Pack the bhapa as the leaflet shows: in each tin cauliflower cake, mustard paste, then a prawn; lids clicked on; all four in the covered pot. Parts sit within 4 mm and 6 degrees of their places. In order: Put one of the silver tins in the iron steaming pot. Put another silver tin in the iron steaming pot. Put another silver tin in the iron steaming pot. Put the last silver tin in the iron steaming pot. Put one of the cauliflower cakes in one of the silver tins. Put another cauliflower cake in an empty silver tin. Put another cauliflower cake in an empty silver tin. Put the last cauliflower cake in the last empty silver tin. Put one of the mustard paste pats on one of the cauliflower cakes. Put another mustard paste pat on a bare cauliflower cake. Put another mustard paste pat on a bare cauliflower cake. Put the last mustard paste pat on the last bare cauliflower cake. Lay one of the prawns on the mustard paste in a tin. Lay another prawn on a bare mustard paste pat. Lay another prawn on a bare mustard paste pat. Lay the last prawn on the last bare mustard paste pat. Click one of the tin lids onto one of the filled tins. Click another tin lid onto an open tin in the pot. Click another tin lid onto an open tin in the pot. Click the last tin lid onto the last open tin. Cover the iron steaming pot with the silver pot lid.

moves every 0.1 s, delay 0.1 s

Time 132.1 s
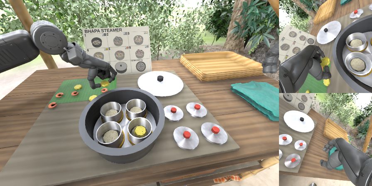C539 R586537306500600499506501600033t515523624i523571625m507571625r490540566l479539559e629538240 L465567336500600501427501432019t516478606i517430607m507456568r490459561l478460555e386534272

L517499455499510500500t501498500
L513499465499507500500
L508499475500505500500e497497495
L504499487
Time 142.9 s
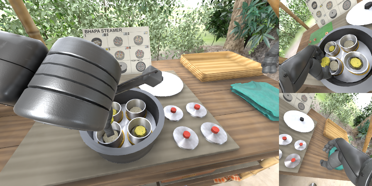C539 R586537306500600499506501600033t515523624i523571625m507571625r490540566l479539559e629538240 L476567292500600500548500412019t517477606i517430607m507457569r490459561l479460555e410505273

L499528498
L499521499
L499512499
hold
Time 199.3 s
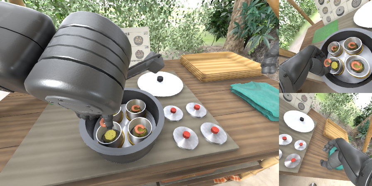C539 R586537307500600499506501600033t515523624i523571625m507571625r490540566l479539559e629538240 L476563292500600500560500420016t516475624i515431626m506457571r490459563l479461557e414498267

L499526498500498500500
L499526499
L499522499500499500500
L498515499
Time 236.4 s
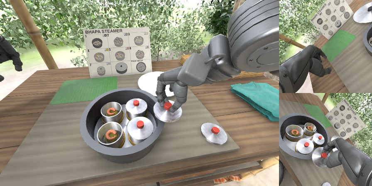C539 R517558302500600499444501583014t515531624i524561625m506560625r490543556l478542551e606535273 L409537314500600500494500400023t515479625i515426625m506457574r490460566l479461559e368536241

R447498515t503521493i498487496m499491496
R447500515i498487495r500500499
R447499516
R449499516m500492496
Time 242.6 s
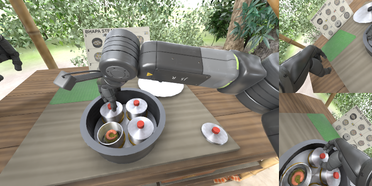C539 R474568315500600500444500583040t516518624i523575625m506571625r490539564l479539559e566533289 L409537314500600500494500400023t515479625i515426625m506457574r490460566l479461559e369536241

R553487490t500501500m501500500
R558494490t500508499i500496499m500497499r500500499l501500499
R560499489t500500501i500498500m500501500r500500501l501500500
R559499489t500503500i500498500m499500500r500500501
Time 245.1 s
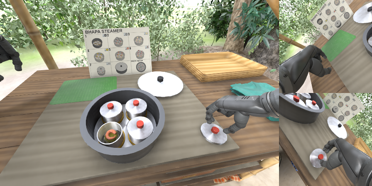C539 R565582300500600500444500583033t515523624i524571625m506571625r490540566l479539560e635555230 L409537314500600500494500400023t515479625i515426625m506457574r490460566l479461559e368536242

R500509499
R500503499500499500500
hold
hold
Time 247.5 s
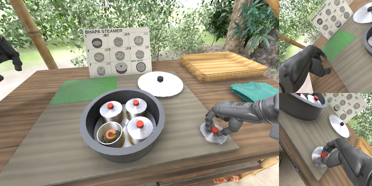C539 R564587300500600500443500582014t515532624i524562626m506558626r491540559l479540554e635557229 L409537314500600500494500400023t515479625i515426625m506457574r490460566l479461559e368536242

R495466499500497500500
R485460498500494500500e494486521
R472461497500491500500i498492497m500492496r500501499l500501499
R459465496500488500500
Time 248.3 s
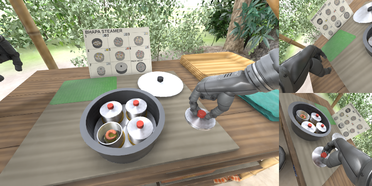C539 R539561298501600500424501565014t515531624i524562625m506558625r490543556l478542551e623545256 L409537314500600500494500400023t515479625i515426625m506457574r490460566l479461559e368536242

R443489494500486501500e465483540
R442494494500486501500t500517494m500491496e463485538
R442498494500486500500i498491497
R443500494500486500500t501519494
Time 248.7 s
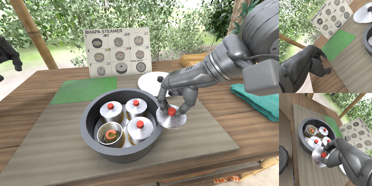C539 R519558296500600500414501551013t515531624i524562625m506558625r490543556l478542551e613540268 L409537314500600500494500400023t515479625i515426625m506457574r490460566l479461559e368536241

R442499494501487501500t501520493i498490497m499490495
R442499493500487501500t501521493m499489495
R443499493500487501500e451492524
R444500494500487501500
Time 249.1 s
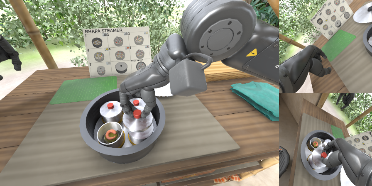C539 R495558293501600499406501533013t515532624i523562625m506558625r490543556l478542551e594536281 L409537314500600500494500400023t515479625i515426625m506457574r490460566l479461559e368536241

R453501495501489501500
R466505496501491501500
R481505497
R493503498500498501500
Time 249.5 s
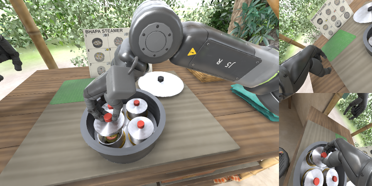C539 R478560292500600500402500519013t515532624i524562625m506558625r490543556l478542551e577535288 L409537314500600500494500400023t515479625i515426625m506457574r490460566l479461559e369536241

hold
R501499499
hold
hold
R502510500
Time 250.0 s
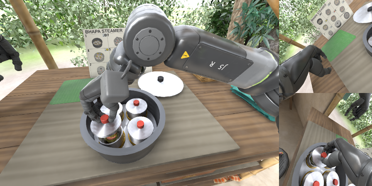C539 R476560292500600500402500519013t515532624i524562625m506558625r490543556l478542551e575536288 L409537314500600500493500400023t515479625i515426625m506457574r490460566l479461559e368536241

R503520500
R503525499
R502522499
R501517498
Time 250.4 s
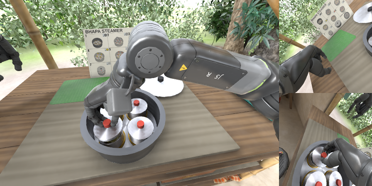C539 R477567292500600500402500519013t515532624i524562625m506558625r490543556l478542551e577540289 L409537314500600500494500400023t515479625i515426625m506457574r490460566l479461559e368536241

R501513499
R501512499
R501513499
R502515499
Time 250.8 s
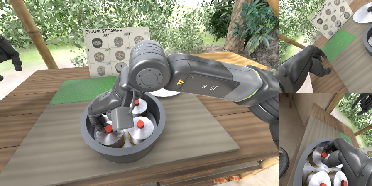C539 R477573292499600500402499519013t515532624i523561625m506558625r490543556l478542551e577544290 L409537314500600500494500400023t515479625i515426625m506457574r490460566l479461559e368536242

R502519499t502522492
R502519499
R502519499
hold
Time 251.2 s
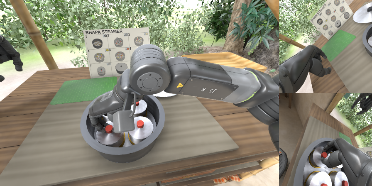C539 R477574293498600501402498519013t515532624i523561625m506557625r490543556l478542551e577544290 L409537314500600500494500400023t515479625i515426625m506457574r490460566l479461559e368537242

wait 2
R502510499
R502502500e500496499
R501497501
R501494502
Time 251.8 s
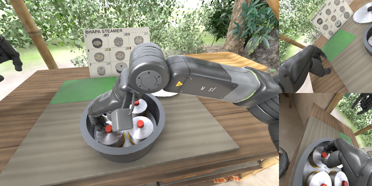C539 R477573293500600500402500519013t515532624i523561625m506557625r490543556l478542551e577543290 L409537314500600500494500400023t515479625i515426625m506457574r490460566l479461559e368536242

R501495501
hold
R501497499
hold
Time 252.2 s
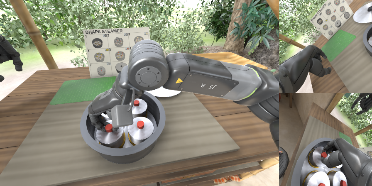C539 R477573293500600500402500519013t515532624i524562626m506558625r490543556l478542551e577542289 L409537314500600500493500400023t515479625i515426625m506457574r490460566l479461559e368536241

hold
hold
R502499498
R502500497
R502501497
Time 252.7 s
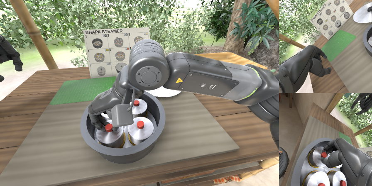C539 R477572293500600500402500519013t515532624i524562626m506558625r490543556l478542551e577542289 L409537314500600500494500400023t515479625i515426625m506457574r490460566l479461559e368536241

R501502497
R501502498
R501502498
hold
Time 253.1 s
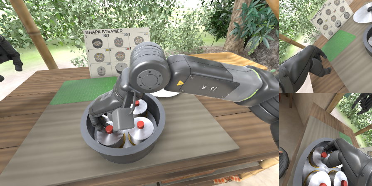C539 R477573293500600500402500519013t515532624i523562626m506558625r490543556l478542551e578543289 L409537314500600500494500400023t515479625i515426625m506457574r490460566l479461559e368536241

hold
Rt501511497i499494498m500494497
Rt501500500i500499500m500499500
Rt500499500i500501500m500501500
Rt500499500i500502500m500502500
Rt500499500i500502500m500502500
Rt500498500i500503500m500503500
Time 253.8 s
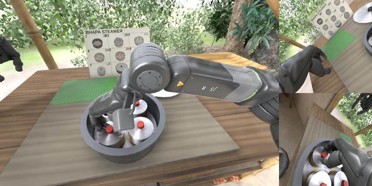C539 R477574293500600500402500519018t515529624i524564626m506560625r490543556l478542551e578543289 L409537314500600500494500400023t515479625i515426625m506457574r490460566l479461559e368536241

Rt500492500i500508500m500512500r500498504l501498502
Rt500487500i500515499m500519499r500499504l500499502
Rt500485500i500517499m500514500r500498507l500499504
Rt500491500i500510499m500506500l500499503
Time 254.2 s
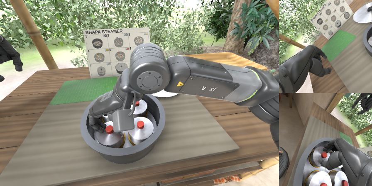C539 R477574292500600500402500519045t515518624i524578625m506577625r490541560l478541553e578543290 L409537314500600500494500400023t515479625i515426625m506457574r490460566l479461559e368536242

Rt500495500i500500501r500500503l501498504
Rt499500500i500496501r500500502l501499503
R501492500500501500500t500504500i500500501r500500503l501499504
R502479501500503500500t500512499i500498499m500497499r500499501l500500501
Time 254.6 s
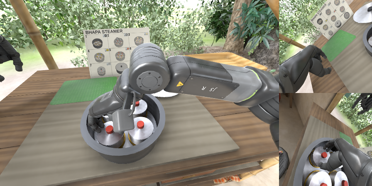C539 R477573293500600500402500519049t515515624i524579626m506578625r490541565l479539558e578543289 L409537314500600500494500400023t515479625i515426625m506457574r490460566l479461559e368536241

R506471508501507500500t501518497i499494499m500493498r500500497l500501498
R514473520501512500500t500498500i500498500m500501500r500500501l500500501
R522481534500516500500m500503501r500500502
R528490543500517500500l500500502
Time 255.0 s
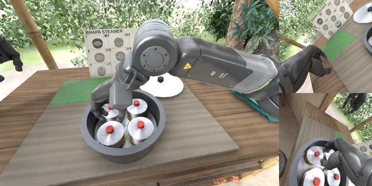C539 R481564298500600500405500530038t515523623i523576625m506575624r490540565l479539559e579538288 L409537314500600500494500400023t515479625i515426625m506457574r490460566l479461559e369536242

R530497548500517500500
R530500549500517500500
R530500548500517500500
R530499547500517500500e508497496
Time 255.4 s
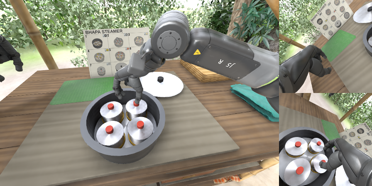C539 R493563320500600499416500554046t515517624i524577625m506577625r490540566l478539560e586539286 L409537314500600500494500400023t515479625i515426625m506457574r490460566l479461559e368536241

R530498548501517500500
R530498548501517500500
R531500548501517500500
R531501548501518499500
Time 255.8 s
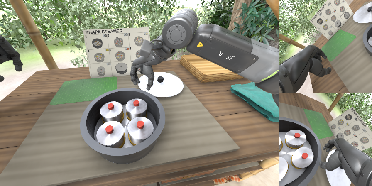C539 R503563337500600499429500570046t515516624i524577625m506577625r490540566l478539560e587538285 L409537314500600500494500400023t515479625i515426625m506457574r490460566l479461559e368536241

R530503548501518499500
R529506547501517500500
R529509547501517500500
R529511547501517500500
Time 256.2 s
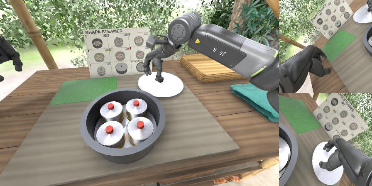C539 R515565356500600500448500585046t515516624i524577625m506577625r490540566l478539560e586538286 L409537314500600500494500400023t515479625i515426625m506457574r490460566l479461559e368536241

R529511547500517500500
R527512545501517500500
R522513536501514500500
R515517523501510500500
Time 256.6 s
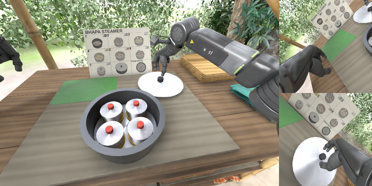C539 R526570375500600499469501595046t515516624i524577625m506577625r490540566l478539560e578540288 L409537314500600500494500400023t515479625i515426625m506457574r490460566l479461559e368536241

R507515510501505500500
hold
hold
hold
